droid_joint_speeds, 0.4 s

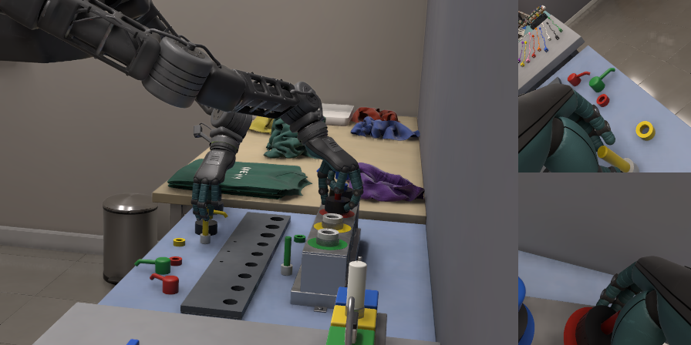R joints 62 -5 -89 57 27 -81 98, 598 75 129, 1 1 -100, 90 -45 0, 42, tips 13 17 124, 24 73 125, 6 74 125, -10 43 56. L joints 22 51 -63 115 71 -53 -52, 309 105 70, 0 0 -100, 13 99 0, 25, tips 15 -27 124, 24 -67 126, 6 -67 125, -10 -40 66. Torso joints 463. Base. Camera 713 -1510 559, -17 96 -23, 98 19 4

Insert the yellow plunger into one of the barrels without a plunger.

[-0.02, -0.12, 0.06, -0.18, 0.00, -0.11, 0.14, 0.72, 0.000, 0.000, 0.000, 0.000, 0.000, 0.000, 0.000, 0.000, 0.000, 0.000, 0.000, 0.000, 0.00, 0.00, 0.00, 0.00, 0.00, 0.00, 0.00, 0.73, 0.000, 0.000, 0.000, 0.000, 0.000, 0.000, 0.000, 0.000, 0.000, 0.000, 0.000, 0.000, 0.000, 0.000, 0.000, 0.000]
